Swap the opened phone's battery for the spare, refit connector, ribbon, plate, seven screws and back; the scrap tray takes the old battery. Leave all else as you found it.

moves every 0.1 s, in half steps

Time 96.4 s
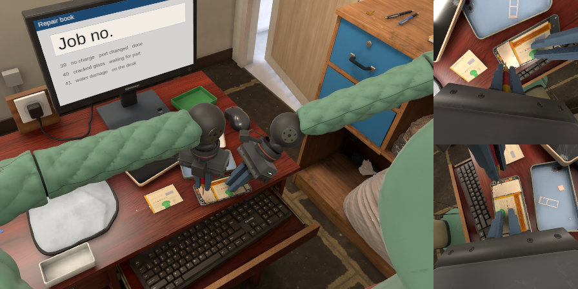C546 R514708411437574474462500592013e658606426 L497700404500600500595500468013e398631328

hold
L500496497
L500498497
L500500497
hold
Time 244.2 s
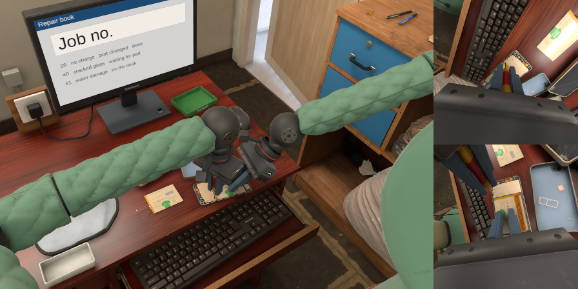C546 R513708411438574475463500593013e658605426 L504700401499600500413500550013e404648326

L500504497501378498500e517556483
L500504497501380498500
L500504497500382497500
L500504497500382497500
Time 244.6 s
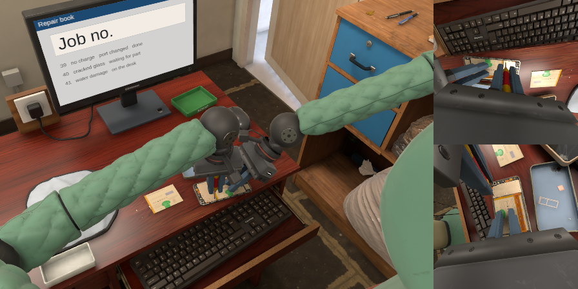C546 R513708411438574475463500593013e658605426 L504700401500600500406500467013e407659322

L500504497498380499500e530560484
L500504497500380500500
L500504497500380500500
L500498497500410500500e528540489
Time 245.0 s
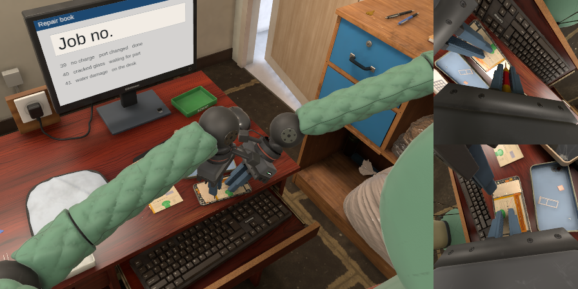C546 R513708411438574475463500593013e658605426 L504700401500600500462500407013e414672318

L500488497500458500500e505500504
L500484497500488500500e494482510
hold
hold
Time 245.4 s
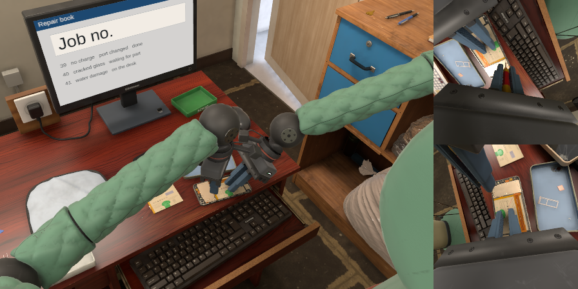C546 R513708411438574475463500593013e658605426 L504698401500600500472500404013e414671319

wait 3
Le487470512
Le470442522
Le467428527
Le472434523
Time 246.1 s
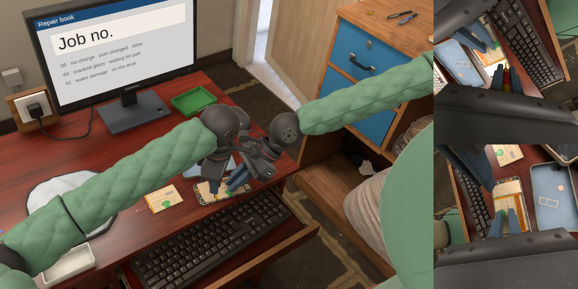C546 R513708411438574475463500593013e658605426 L504698401499600500472500404013e408661322

Le476430524
Le479428524
Le481426526
Le483426525
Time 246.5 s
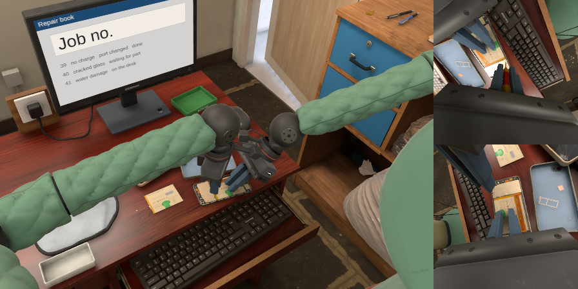C546 R513708411438574475463500593013e658605426 L504698401499600500472500404013e403646327

Le488428524
Le493430523
Le495426524
Le499426526
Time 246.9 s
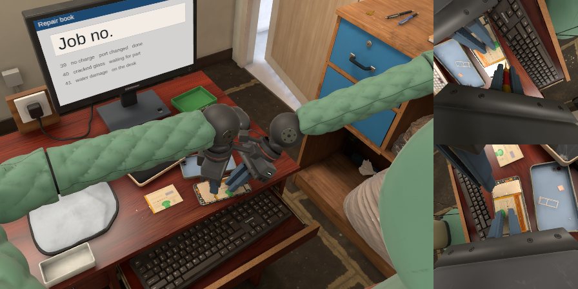C546 R513708411438574475463500593013e658605426 L504698401500600500472500404013e401630332

Le502424525
Le503422524
Le510428525
Le513428525
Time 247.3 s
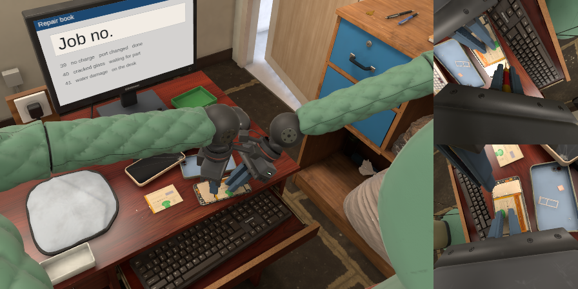C546 R513708411438574475463500593013e658605426 L504698401500600500472500404013e401613336

Le516426524
Le517428523
Re486504507 Le520436523
hold
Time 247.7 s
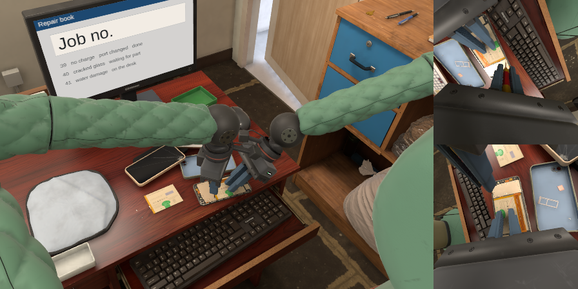C546 R513708411438574475463500593013e658606426 L504698401500600500472500404013e404597341

hold
hold
hold
hold
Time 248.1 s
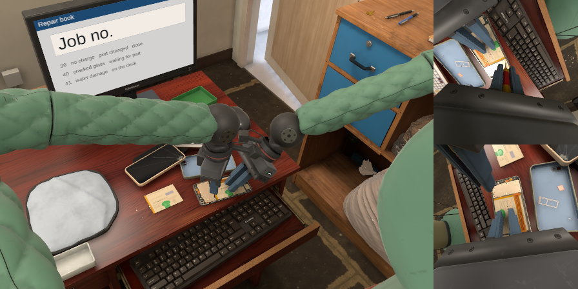C546 R513708411438574475463500593013e657605427 L504698401500600500472500404013e404595341

L498494499501522498500e502500501
L497490497501550498500
L490486494500580500500e497484497
L484486488500598500500e492482493
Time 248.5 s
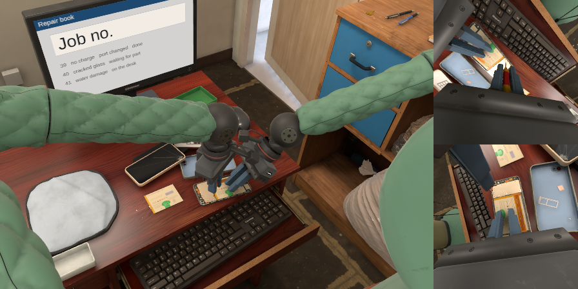C546 R513708411438574475463500593013e657605427 L504697401500600500449500414013e404593340

Re492510503 L476486485500606500500e486482485
L470488482500610500500e485490484
L466494478500608500500e479492479
L459488480502608501500e478486476
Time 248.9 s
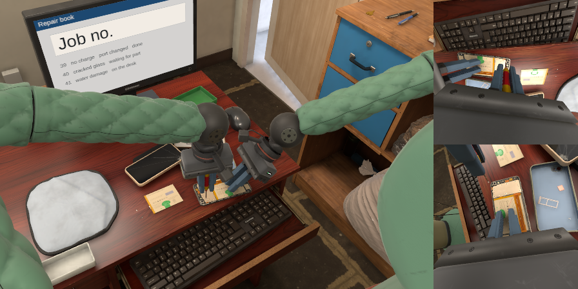C546 R513708411438574475463500593013e657605427 L499695398500600500404500473013e400588336

R500496494 L456494475502608501500e472486471
R501482496501500498487 L453498472499606502500e471494470
R498466496503500497500 L450494475500606500500e472488468
R498458493504498493500 L450500470500606500500e475492468
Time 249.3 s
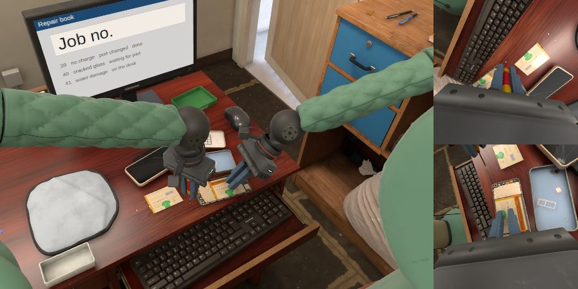C546 R513705411438574475463500593011e658603426 L489694394500600500414500550013e393584329

R483466486506496490500 L450500470500606500500e470494464
R460480479509494487500 L448498471502608501500e472494465
R443496472510492482500 L447504473502610501500e475496465
R438502470511492481500 L447506473500606503500e479494469
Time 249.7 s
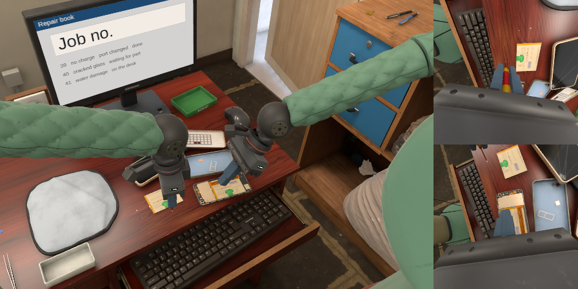C546 R507700407447581477459499591000e647598431 L477695387500600501483499599013e386582320

R440502469511492481500 L454506471510602516500e489482480
R441494470510492482500 L465504464527594536500e501464496
R447500470510492482500 L476512461538578551500
R454498474510494485500 L486514464543554558500
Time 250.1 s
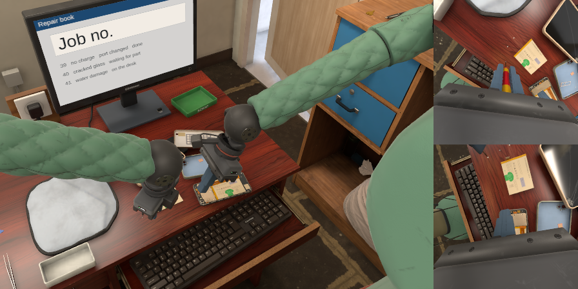C546 R494701401460589481453498588000e626594438 L468697381483596520550491586013e386575318

R456498478509494487500 L491514471545540558500
R450498478509494487500e399482513 L492522472550532567500
R446498474509494484500 L492528472555526574500e583576609
R443498472510492482500 L497528476552520566500e575608591
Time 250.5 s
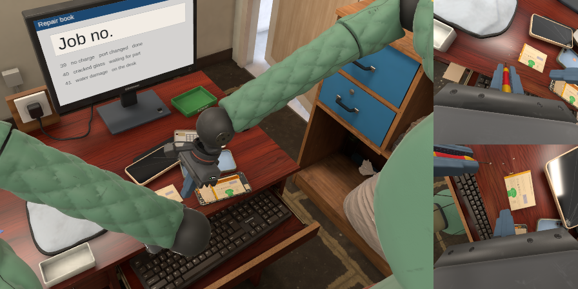C546 R484701397470594485449497586000e606590440 L466702375453567558574494567013e398582334

R443500472510492482500 L497528482542512549500
R438494470512492484500 L498518487526504531500e511600512
R441496470511492481500
R442496469511492481500 L497500495503500503500
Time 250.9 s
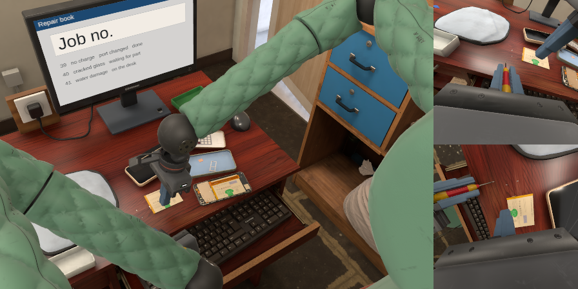C546 R471701391484598491444498583000e582586439 L466706373443541571578500562013e403601340

R443496472510494482500e384488479 L501496498
R445502471510494482500
R448504471512492484500
R467514471508494488500
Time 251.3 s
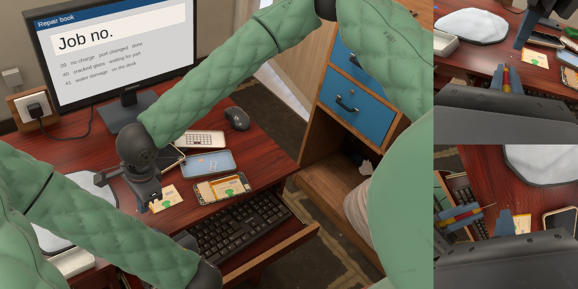C546 R460702386497600498439500580000e559583434 L466706373443541572579500562013e404601340

R488526474504496493500
R506528481
R510524485
R508512491
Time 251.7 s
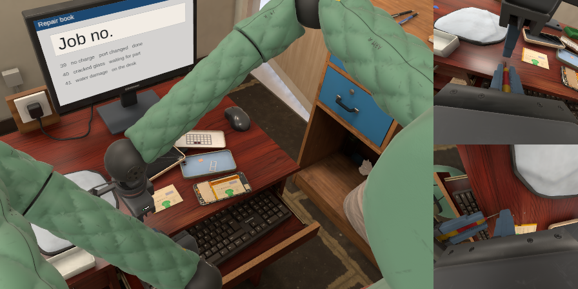C546 R458707381501600500438501579000e553587433 L466706373444541572579500562013e404601340

R504504495502500501500
R501498498
hold
hold
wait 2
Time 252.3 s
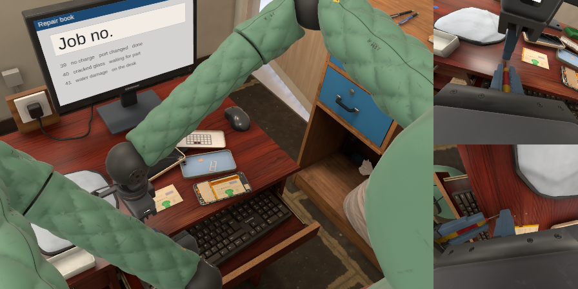C546 R459708381500600500438500579000e553587433 L466706373443541572579500562013e404601340

hold
R504498501 L503496500
hold
hold
hold
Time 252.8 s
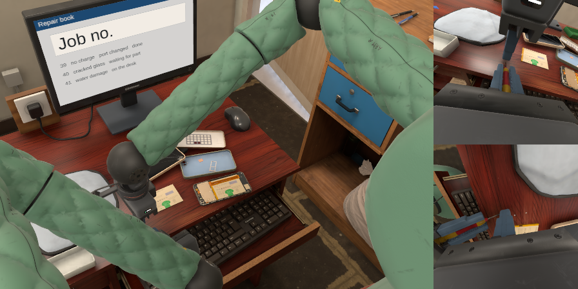C546 R459708381500600500438500579000e553587433 L466706373443541572579500562013e404601340

L501502498e491514489
L503506497e482520484
R503506497e493510499 Le485518487
R504512495
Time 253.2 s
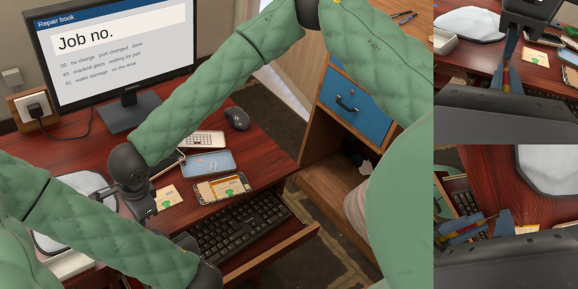C546 R459709381500600500438500579000e553587433 L466707373444541572579500562013e402604339

R503510497
R501506498
R501502498
hold
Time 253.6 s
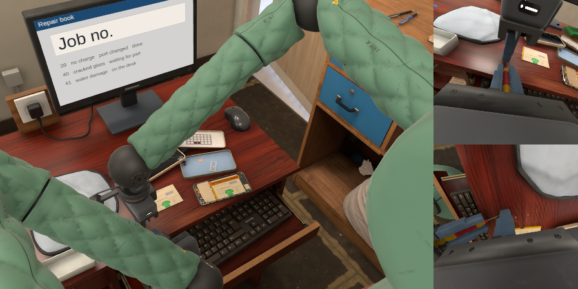C546 R459710381500600500438500579000e552588433 L466707373443541572579500562013e402604338

hold
hold
L503498497e492510491
L505496494e482518481
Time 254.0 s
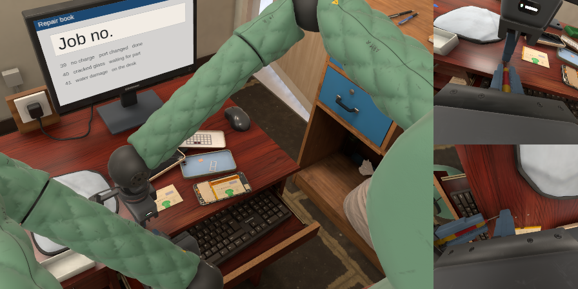C546 R459710381500600500438500578000e552588433 L466707373443541572578500562013e401605338

L506494490e483522480
L508492488e481522479
R501500498
R501498498 L503496497
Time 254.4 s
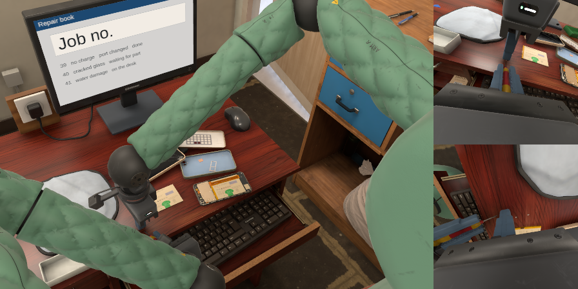C546 R459710381500600500438500579000e552588433 L467706371443541572579500562013e398609334

L503496500
R501494498
R499484502
R496476505
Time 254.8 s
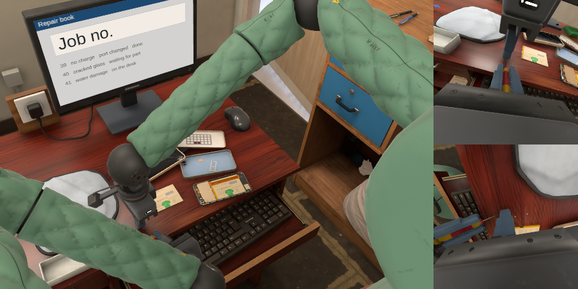C546 R459709381500600500438500579000e553587433 L467706371443541572579500562013e398609335

R497480503
hold
hold
hold
R492478512
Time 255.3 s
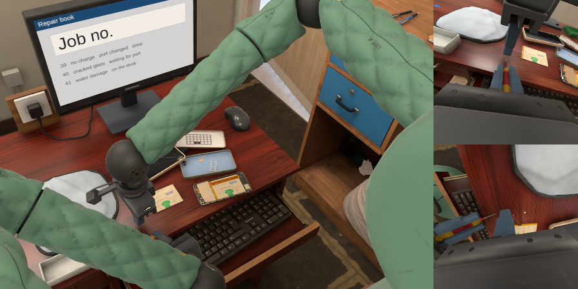C546 R459707382500600500438500578000e553586433 L467706371443541572579500562013e399609335

R493460526497502503513
R527458542492506512500e580492524
R572476549486510522500e637508537
R597486552484512531500e679522538
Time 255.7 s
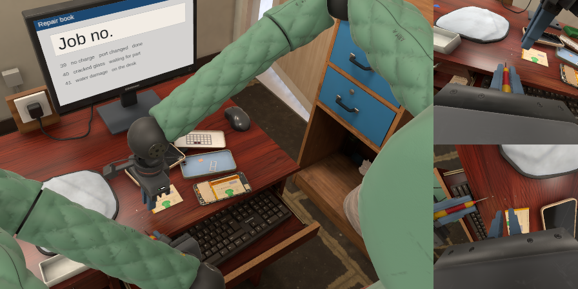C546 R467700391489599494442499582013e569583437 L467706371444541572579500562013e399609335

R603492549483512532500e686534526 L504496501
R601498545482512530500e681542511 L509486508490502496500
R601498545482514530500e687544498 L517474517478504489500
R598494542484514528500e680542484 L532466536454508476500e471432472
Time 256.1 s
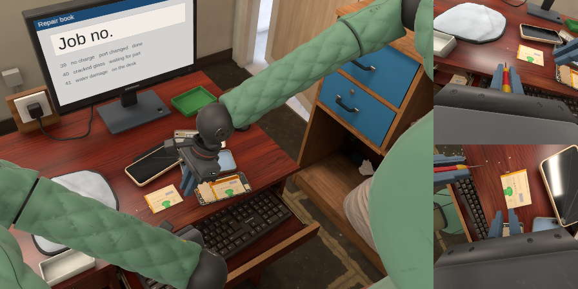C546 R488700401466592484451497587013e610590440 L470703374447552567580503560013e397605334

R597492541484512528500e670538472 L551462554432512468500e446466443
R595496540484512528500e662538463 L562466569422520462500e438530425
R595496546482512530500e661540449 L565470578421528460500e456586438
R584502538485510527500 L565480580426536460500e496590480
